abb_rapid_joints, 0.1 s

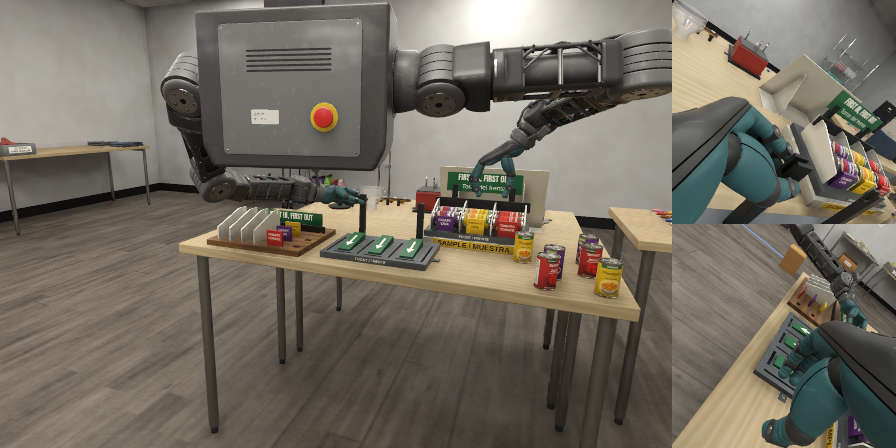R joints 50 98 -63 113 -53 64 102, 372 -398 237, 0 0 -100, 14 99 0, 49, tips 15 15 124, 21 79 126, 4 79 125, -13 79 122. L joints 40 19 -47 61 113 -33 0, 649 -13 144, -14 -94 -31, -99 14 2, 11, tips 15 -33 125, 24 -58 126, 7 -59 126, -10 -42 56. Torso joints 397. Base. Camera -834 -244 431, 95 21 -24, 21 -98 0
T_ROB_R: MoveAbsJ [50.3,97.8,-62.8,113.4,-53.1,64.4,102.3], vmax, fine, tool0;
T_ROB_R: g_MoveTo 48.5;
T_ROB_R: Set_thumb [14.8,15.1,124.3];
T_ROB_R: Set_index [20.6,78.7,125.6];
T_ROB_R: Set_middle [3.9,78.6,125.2];
T_ROB_R: Set_ring [-12.9,78.7,122.0];
T_ROB_L: MoveAbsJ [39.9,18.5,-47.3,61.0,113.4,-33.0,0.0], vmax, fine, tool0;
T_ROB_L: g_MoveTo 11.1;
T_ROB_L: Set_thumb [14.7,-32.5,124.7];
T_ROB_L: Set_index [23.7,-58.1,126.2];
T_ROB_L: Set_middle [6.6,-59.1,125.5];
T_ROB_L: Set_ring [-9.8,-42.2,55.9];
Set_torso [397.1];
Set_base [0.0,0.0,0.0];

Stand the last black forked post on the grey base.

T_ROB_R: g_MoveTo 48.6;
T_ROB_R: Set_thumb [14.7,15.2,124.3];
T_ROB_R: Set_index [20.6,78.5,125.6];
T_ROB_R: Set_middle [4.0,78.5,125.3];
T_ROB_R: Set_ring [-12.9,78.6,122.0];
T_ROB_L: MoveAbsJ [39.8,18.4,-47.2,60.7,113.5,-33.1,-0.3], vmax, fine, tool0;
T_ROB_L: g_MoveTo 0.0;
T_ROB_L: Set_thumb [16.6,-47.4,120.4];
T_ROB_L: Set_index [22.0,-49.9,123.4];
T_ROB_L: Set_middle [5.6,-53.6,123.3];
T_ROB_L: Set_ring [-9.8,-42.2,55.8];
